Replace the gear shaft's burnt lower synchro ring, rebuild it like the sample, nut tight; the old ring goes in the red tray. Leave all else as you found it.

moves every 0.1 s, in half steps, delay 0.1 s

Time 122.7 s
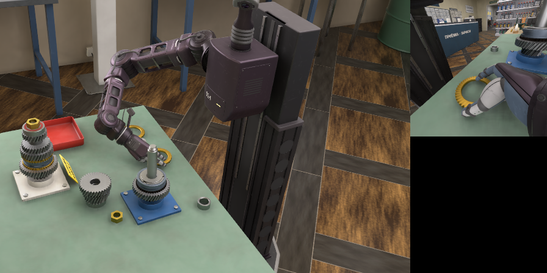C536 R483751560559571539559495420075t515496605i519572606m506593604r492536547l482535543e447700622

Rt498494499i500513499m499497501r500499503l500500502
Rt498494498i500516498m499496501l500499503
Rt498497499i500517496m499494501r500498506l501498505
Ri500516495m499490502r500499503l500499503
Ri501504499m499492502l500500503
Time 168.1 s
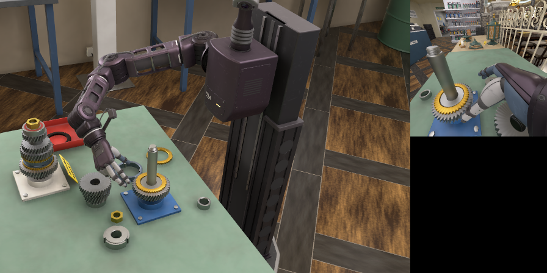C536 R465722500569572500508493401081t513489603i520589604m506590605r491534556l482533550e443687588

R501524439505526515500e506482464
R502528433504530517500e507476459
R502528433505532515500e510474453
R503526431505532515500
R505528431504530517500
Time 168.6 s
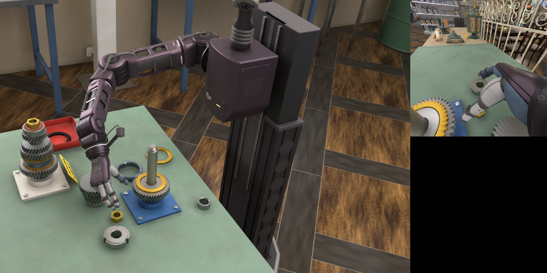C536 R464729483558580488483497401081t513489603i520589604m506590605r491534556l482533550e445682578

R505530431504530517500
R503532437505528515500
R504534446503526515500
R503534466500516510500e527500459
R501530484e514526481
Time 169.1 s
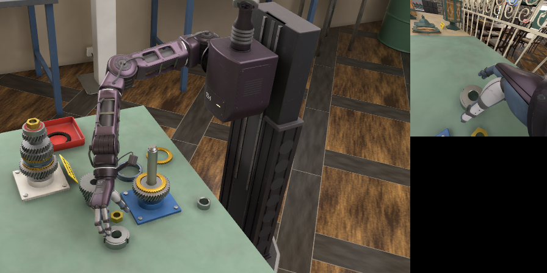C536 R464738466542588478460496408081t513489603i520589604m506590605r491534556l482533550e453675560

R501520496500502502500e507518495
Re502506498
R502500500
hold
R502502500
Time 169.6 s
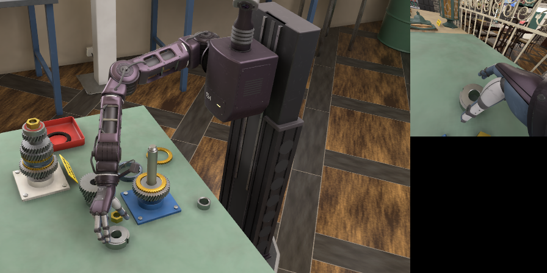C536 R464741465541588477459496409081t513489603i520589604m506590605r491534556l482533550e455678558

R502518502
R500532502e505540505
R500534500e507550506
R500530500e509542506
R500516500e506524501
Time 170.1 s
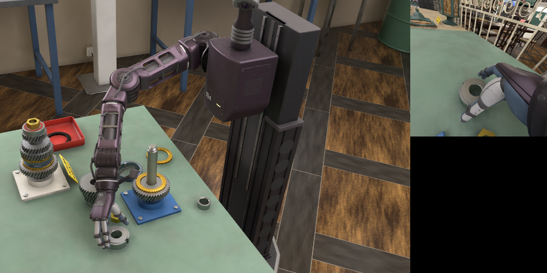C536 R464747465541588477459496409081t513489603i520589604m506590605r491534556l482533550e456685559

R502506500
hold
Rt500507501i500494501m499493500
Rt500514501i500486501m499487500
Ri500487500m500487500
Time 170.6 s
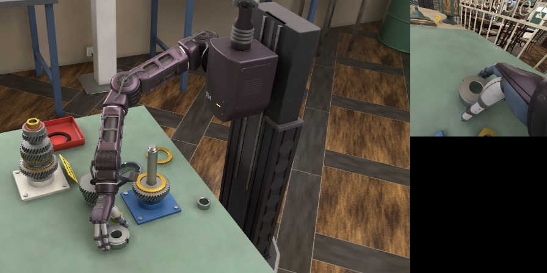C536 R464749465541588477459496409080t513492604i520584605m505586605r491534556l482533550e457689559

Rt500502501i500493500m500487500
Rt500505503i500496501m500496500
R502500500500500500500t500523503i499488501m500488499r500500498l500500498
Rt501541498i499481500m500482497l501500498
R502498500t502543496i498478500m500479497r500500497
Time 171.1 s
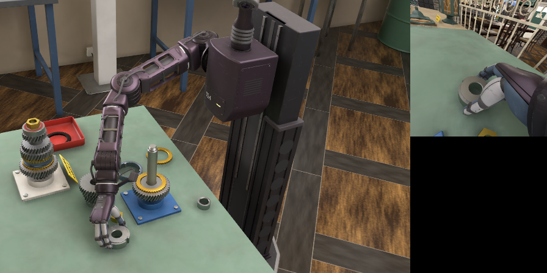C536 R464749465541588478459496409065t513499606i520577606m505577605r492534555l482533550e457688559

Rt503542493i498475497m500476495l501501498
Ri498475497r500500498
Rm500477495r500500498l500500498
Rt503544493i498477498r500500498l500500498
hold
Rm500479496r500500498l500500498
hold
Rt504544493r500501498l500501498
R502496500
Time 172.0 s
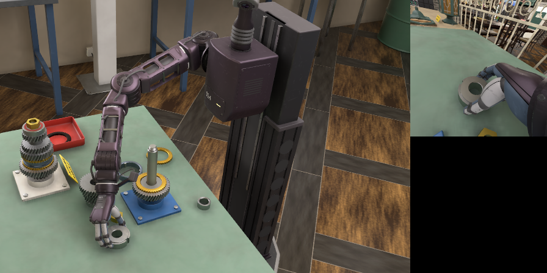C536 R464749465541588478459496409063t512500606i520575606m505575605r492534549l482534544e457689559

hold
hold
R502486500502500502500t505544493r500501499l500501500
R502472500503500505500e493480503
R502450500e488474510
R502428502
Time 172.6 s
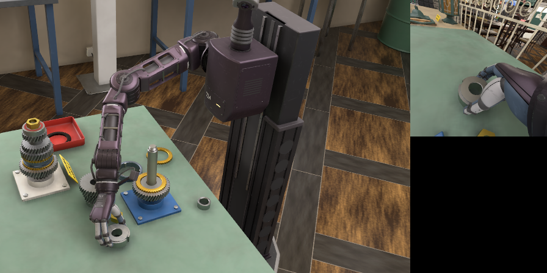C536 R464747465539589478459496409063t513500606i520576606m505575605r492535548l482535543e456686559

R502408502
R503398503
R505394505
R508392512500496500500
R513396523500492500500e485438521
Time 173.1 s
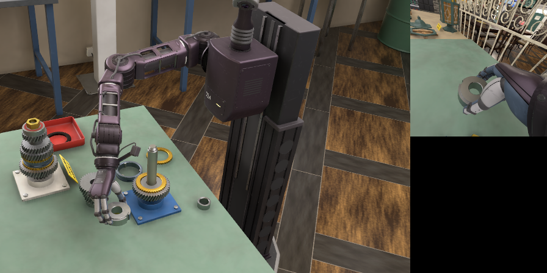C536 R464724465539590479459496409063t513500606i520576606m505575605r492536547l482535543e452673562

R517402532500490500500e485436532
R525406544500486500500e484446537
R529414553500482500500e482460543
R533424563500478498500e483464550
R536434569500476498500
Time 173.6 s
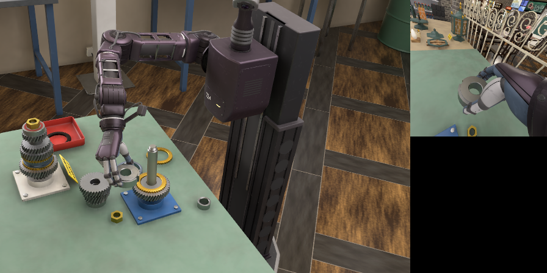C536 R469699475540590483469496405063t513500606i520576606m505575605r492536547l482535543e447658572

R543452577500474500500
R546468582500472500500
R542488579500472498500
R536504569502474498500
R525516546502482498500
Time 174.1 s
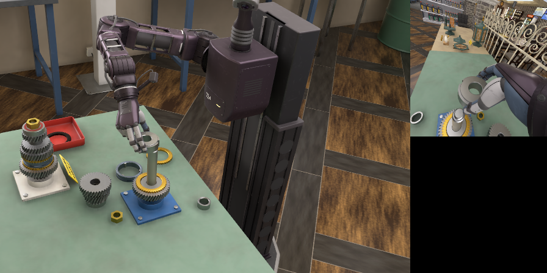C536 R480688496543590493492496400063t513500606i520576606m505575605r492536547l482535543e443655587

R515522524
R508516508500496500500t504543494r500501499
R504504501500498500500
hold
hold
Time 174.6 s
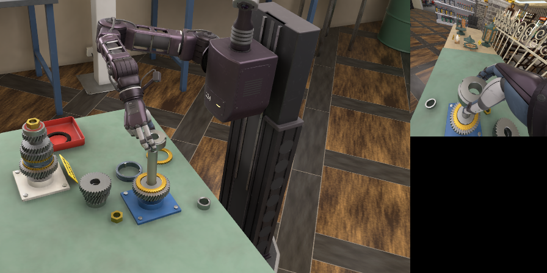C536 R483693503544590497501496400063t513500606i520576606m505575605r492536547l482535543e441658591

hold
hold
R504498499
hold
hold
R502496500
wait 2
R502500500e500496502
R502506500e500498500
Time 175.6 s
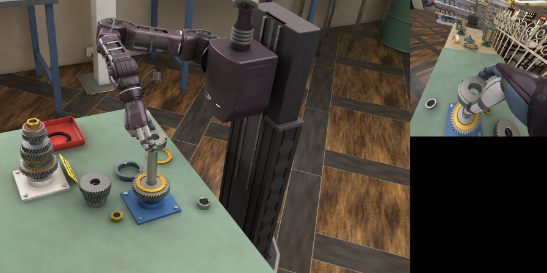C536 R483693503544590497501497400063t514500606i520576606m505575605r492536547l482535543e441658591

R502508498e500500498
R502508498t503542494m500478497
R502506500
R504506501
R502508500
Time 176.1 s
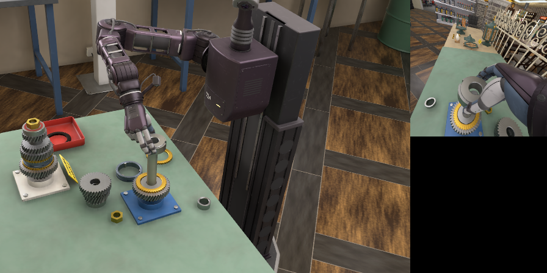C536 R483696503544590497501497400063t513500606i520576606m505575606r492536547l482535543e441659591

R502508500
R502508500
R502508498
R504508499
R504508499
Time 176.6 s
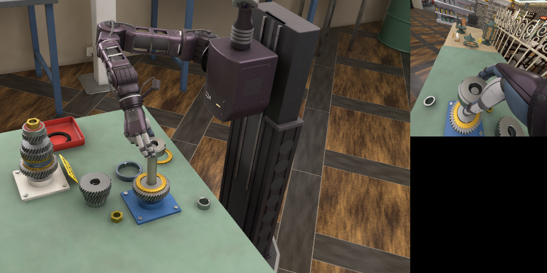C536 R483699503544590497501497400063t513500605i520575606m505575606r492536547l482535543e441661591

R504508499
R504508499
hold
hold
hold
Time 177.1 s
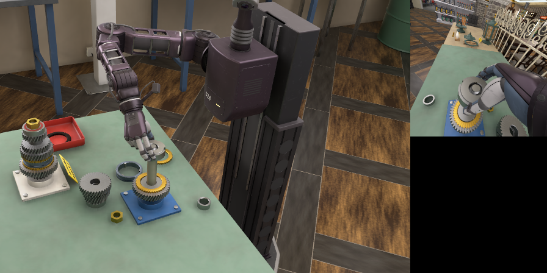C536 R483702503544590497501497400063t513500605i520575606m505575606r492536547l482535543e441662591

R504514499
R504532499
R502544498
R502548498
R502550498e498526498
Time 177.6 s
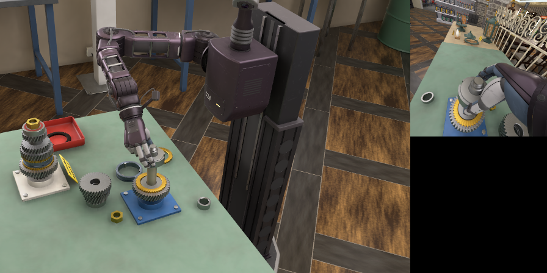C536 R483709503544590497501497400063t512499605i520575606m505575606r492536547l482535543e440666590

R502550500e500520500
R502550500
R502548500
R502538500
R502530500
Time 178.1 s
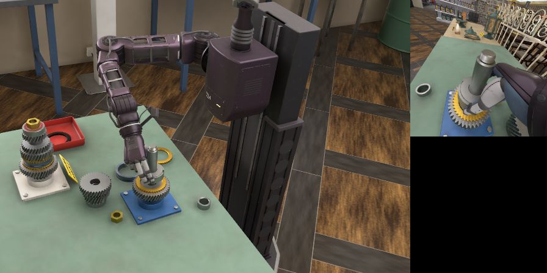C536 R483723503544590497501497400063t513499605i520575606m505575606r492536547l482535543e441673590

R502520500
R502512500
R502506500
hold
hold
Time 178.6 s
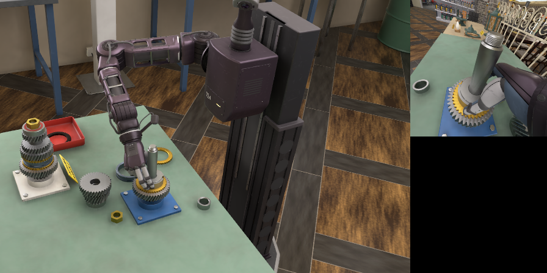C536 R483728503544590497501496400063t513499605i520575606m505575606r492536547l482535543e441677590

R504502499t503529499i498488500m500488498
Rt501511501i499494500m500494500
Rt500499500i500501500m500501500
R502502498t500498500i500503500m500503500
Rt500496499i500504500m500505500
Rt501494498i500510499m500516499r500498504l500498502
